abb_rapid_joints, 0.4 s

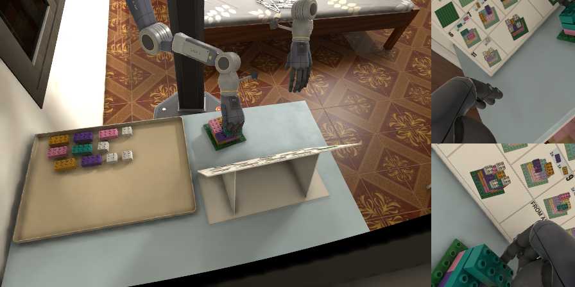R joints -42 40 -18 53 -19 -68 36, 499 175 63, 8 -19 -98, 93 37 0, 18, tips 14 24 124, 15 69 125, 7 45 63, -11 43 56, -22 42 51. L joints 106 101 -136 117 35 -11 51, 303 411 132, 0 0 -100, -100 0 0, 96, tips 15 12 123, 21 -106 124, 4 -106 125, -12 -107 122, -28 -104 102. Torso joints 609. Base. Camera 1063 81 836, -55 4 -84, 2 100 4
T_ROB_R: MoveAbsJ [-42.0,40.4,-17.8,53.2,-19.4,-67.8,36.3], vmax, fine, tool0;
T_ROB_R: g_MoveTo 17.9;
T_ROB_R: Set_thumb [14.2,23.7,124.2];
T_ROB_R: Set_index [14.5,68.7,125.3];
T_ROB_R: Set_middle [6.7,44.6,62.6];
T_ROB_R: Set_ring [-10.5,43.3,55.6];
T_ROB_R: Set_little [-22.3,42.2,50.7];
T_ROB_L: MoveAbsJ [106.2,101.4,-136.1,117.5,35.0,-10.7,51.4], vmax, fine, tool0;
T_ROB_L: g_MoveTo 96.0;
T_ROB_L: Set_thumb [15.0,12.2,123.0];
T_ROB_L: Set_index [21.1,-106.0,124.1];
T_ROB_L: Set_middle [3.8,-106.3,125.3];
T_ROB_L: Set_ring [-12.5,-106.9,121.5];
T_ROB_L: Set_little [-28.1,-104.4,102.2];
Set_torso [609.2];
Set_base [0.0,0.0,0.0];

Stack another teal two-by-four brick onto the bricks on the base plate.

T_ROB_R: MoveAbsJ [-41.9,40.3,-17.9,53.2,-19.3,-67.8,36.3], vmax, fine, tool0;
T_ROB_R: g_MoveTo 23.4;
T_ROB_R: Set_thumb [15.2,20.7,124.2];
T_ROB_R: Set_index [15.6,72.8,125.3];
T_ROB_R: Set_middle [6.7,44.4,70.1];
T_ROB_R: Set_ring [-10.5,42.1,60.9];
T_ROB_R: Set_little [-21.3,40.0,56.8];
T_ROB_L: MoveAbsJ [106.3,101.3,-136.1,117.5,35.0,-10.7,51.4], vmax, fine, tool0;
T_ROB_L: Set_thumb [15.0,12.0,123.1];
T_ROB_L: Set_index [21.1,-105.7,124.2];
T_ROB_L: Set_middle [3.8,-106.2,125.4];
T_ROB_L: Set_ring [-12.6,-106.9,121.5];
Set_base [-0.1,-0.1,0.0];
